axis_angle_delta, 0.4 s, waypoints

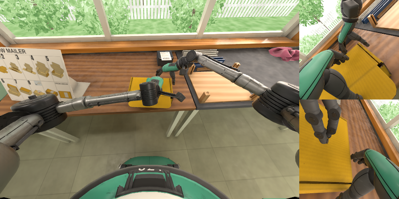R 604 -102 840, 4 5 -100, 45 89 6, 96, tips 15 -12 123, 21 106 124, 4 106 125, -13 107 122, -28 103 103. L 463 -44 890, 24 -5 -97, -95 21 -24, 96, tips 16 8 123, 21 -104 125, 4 -106 125, -13 -107 122, -28 -104 103. Base. Head 0 48. Camera 127 0 1296, 58 0 -82, 0 -100 0

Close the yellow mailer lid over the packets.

right position: -0.7 0.1 0.0; thumb: 0.0 0.0 0.0; index: 0.0 0.0 0.0; middle: 0.0 0.1 0.0; ring: 0.0 0.0 0.0; little: 0.0 0.1 0.0
left position: 0.0 0.2 -2.4; rotation: -0.21 -0.98 -0.05 11.2; thumb: 0.0 0.0 0.1; index: 0.0 -0.2 -0.1; middle: 0.0 0.0 0.0; ring: 0.0 0.0 0.0; little: 0.0 -0.1 0.0
base: 0.0 0.0 0.0
head: -0.1 0.0
